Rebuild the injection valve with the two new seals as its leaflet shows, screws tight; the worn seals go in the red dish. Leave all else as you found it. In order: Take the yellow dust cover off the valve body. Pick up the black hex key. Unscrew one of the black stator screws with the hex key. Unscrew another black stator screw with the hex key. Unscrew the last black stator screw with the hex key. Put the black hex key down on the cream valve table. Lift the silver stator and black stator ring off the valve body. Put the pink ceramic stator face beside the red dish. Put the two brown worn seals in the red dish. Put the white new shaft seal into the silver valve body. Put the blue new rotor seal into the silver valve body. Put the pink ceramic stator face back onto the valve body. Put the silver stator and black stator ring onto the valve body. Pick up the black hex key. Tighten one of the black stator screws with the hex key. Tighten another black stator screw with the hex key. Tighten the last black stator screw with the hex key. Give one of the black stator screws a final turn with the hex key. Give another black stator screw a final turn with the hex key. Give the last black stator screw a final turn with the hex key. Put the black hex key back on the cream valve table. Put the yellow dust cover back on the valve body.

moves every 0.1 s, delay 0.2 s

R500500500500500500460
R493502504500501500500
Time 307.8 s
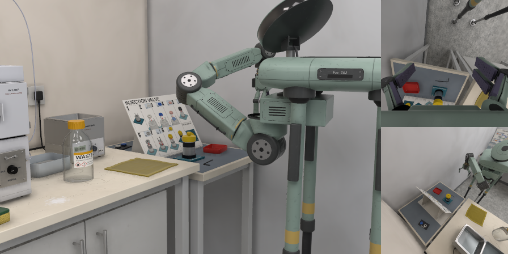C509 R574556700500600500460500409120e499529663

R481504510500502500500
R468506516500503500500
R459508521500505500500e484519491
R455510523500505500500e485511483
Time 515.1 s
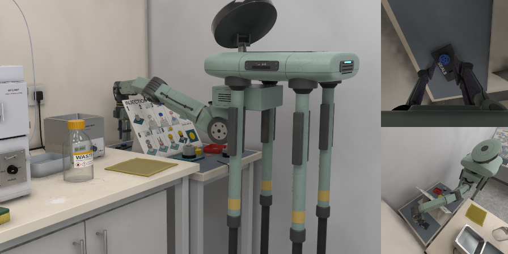C509 R415602809500600500564500423040e463537732

hold
hold
Re505494503
Re508491506
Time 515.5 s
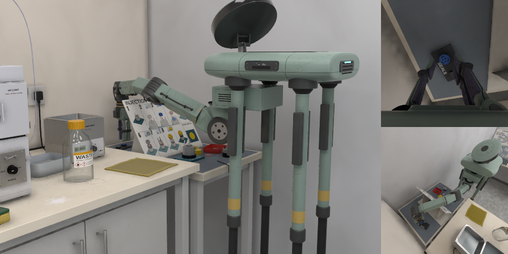C509 R415601809500600500564500423040e463537732

Re509491506
Re508493506
R500500500
hold
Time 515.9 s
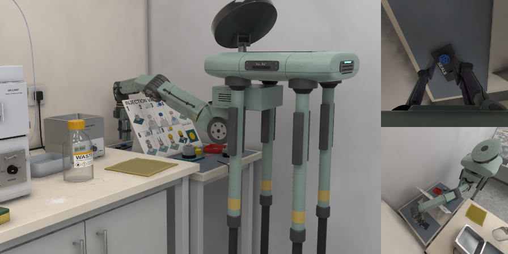C509 R415601809500600500564500423040e466534735

hold
hold
hold
hold
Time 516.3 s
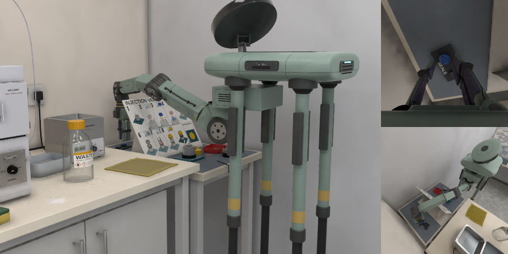C509 R415601808500600500564500423040e466533735

hold
hold
hold
hold
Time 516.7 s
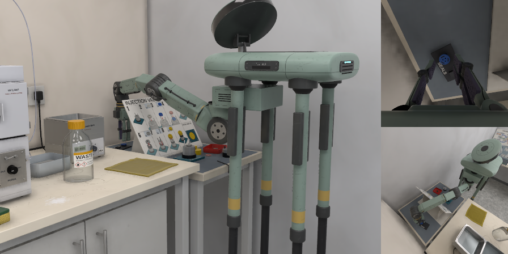C509 R415601809500600500564500423040e466534735

hold
hold
hold
hold
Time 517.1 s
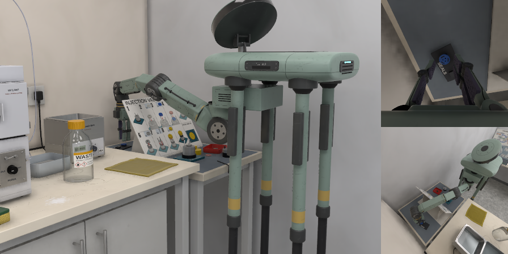C509 R415601809500600500564500423040e466534735

R500509500500499500500
R500517500e494507496
R500516500e493508495
R499509500e495506496
